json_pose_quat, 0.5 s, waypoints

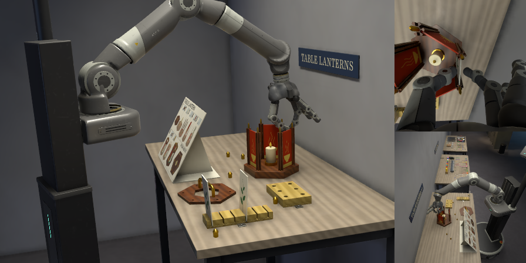R 735 -136 172, 11 -2 -99, 97 -21 11, 13, tips 0 -19 176, 30 116 164, 0 17 178, -30 115 165. Base. Camera -483 -1592 614, 48 85 -23, 86 -50 -6
{"arm": {"position": [0.735, -0.136, 0.172], "rotation": [0.041, 0.778, 0.626, 0.039], "gripper": 0.013, "thumb": [0.000, -0.019, 0.176], "index": [0.030, 0.116, 0.164], "middle": [0.000, 0.017, 0.178], "ring": [-0.030, 0.115, 0.165]}, "base": [0.000, 0.000, 0.000]}

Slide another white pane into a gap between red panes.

{"arm": {"position": [0.728, -0.141, 0.216], "rotation": [0.042, 0.779, 0.625, 0.039], "index": [0.030, 0.124, 0.157], "ring": [-0.030, 0.124, 0.157]}}
